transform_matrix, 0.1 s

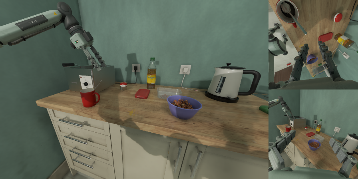R 362 -223 1235, 76 64 -7, 64 -76 -6, 116. L 585 355 1146, 33 -36 -87, 94 11 31, 38. Head 17 20. Camera 157 28 1188, 90 28 -34, 30 -95 0
right matrix: 0.089 0.642 0.761 0.362 0.003 -0.764 0.645 -0.223 0.996 -0.055 -0.070 1.235; gripper: 0.116
left matrix: 0.012 0.944 0.329 0.585 0.927 0.113 -0.358 0.355 -0.375 0.309 -0.874 1.146; gripper: 0.038
head: 0.302 0.345

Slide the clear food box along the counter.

right matrix: 0.089 0.643 0.761 0.362 0.003 -0.764 0.645 -0.223 0.996 -0.055 -0.070 1.235
left matrix: 0.145 0.930 0.337 0.599 0.945 -0.029 -0.327 0.329 -0.294 0.366 -0.883 1.152
